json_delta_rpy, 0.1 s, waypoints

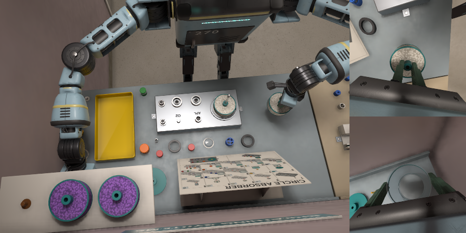R 670 -569 106, 61 -5 -79, -9 -100 -1, 105. L 387 229 135, 0 1 -100, -90 44 0, 20. Base. Camera 736 -205 1133, -31 0 -95, 7 100 -2

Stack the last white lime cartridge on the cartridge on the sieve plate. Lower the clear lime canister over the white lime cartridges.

{"right": {"position": {"x": -0.4, "y": -1.0, "z": 0.4}, "rotation": {"roll": -0.2, "pitch": 0.6, "yaw": 0.0}, "grip": 0.91}, "left": {"position": {"x": -16.8, "y": -99.2, "z": 67.1}, "rotation": {"roll": -0.2, "pitch": -0.3, "yaw": -8.7}, "grip": 0.12}, "base": {"forward": 0.2, "left": -0.1, "turn_left": 0.0}}
